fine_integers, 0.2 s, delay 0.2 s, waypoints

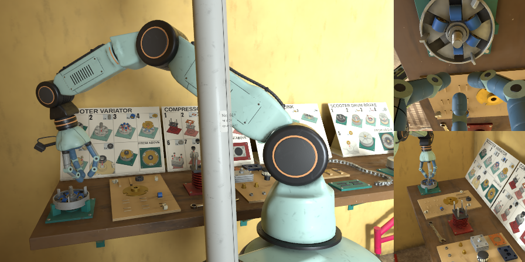R 415 383 113, -4 -23 -97, 74 -66 12, 21, tips 0 -20 146, 17 10 146, -13 8 145. Base. Camera -444 421 411, 88 -42 -20, -43 -90 1
41480,38335,11259,26903,11886,-1947,2111,0,-2007,14646,1738,968,14644,-1348,804,14454,0,0,0

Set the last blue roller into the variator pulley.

40264,30596,13510,29554,5370,-2061,2513,0,-2113,14646,1753,944,14664,-1739,1036,14626,-64,6,0
